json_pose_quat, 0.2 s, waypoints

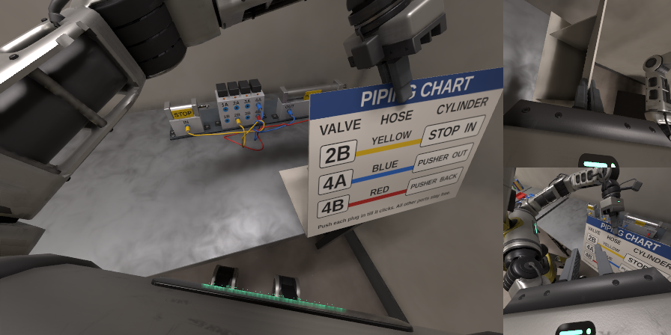R 255 -335 402, 30 83 -47, 94 -34 0, 28. L 424 -206 248, -21 -63 -75, -80 -32 50, 3. Base. Head 8 53. Camera 113 10 405, 59 8 -80, 14 -99 0
{"right": {"position": [0.255, -0.335, 0.402], "rotation": [0.296, -0.701, -0.492, -0.423], "gripper": 0.028}, "left": {"position": [0.424, -0.206, 0.248], "rotation": [0.347, 0.811, -0.466, 0.067], "gripper": 0.003}, "base": [0.000, 0.000, 0.000], "head": [0.142, 0.931]}

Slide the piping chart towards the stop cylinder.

{"left": {"position": [0.422, -0.193, 0.248], "gripper": 0.000}}
